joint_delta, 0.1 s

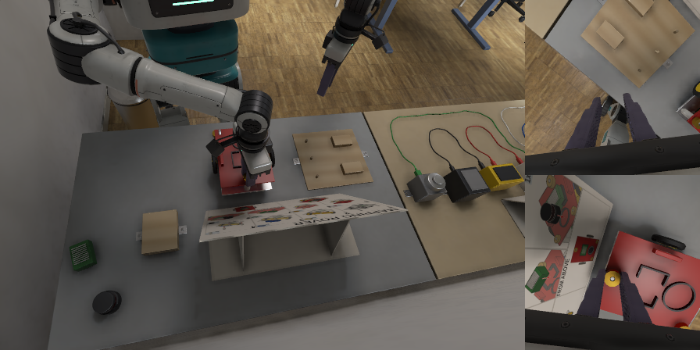R joints 99 2 -106 64 -75 80 -29, 523 18 113, 0 1 -100, -100 2 0, 25. L joints 107 78 -94 127 100 -98 -93, 340 331 183, 0 0 -100, 62 -78 0, 38. Torso joints 353. Base. Camera 813 -123 736, -40 25 -88, 37 93 10

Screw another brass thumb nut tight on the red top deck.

R508496485496516496785475 B500500500
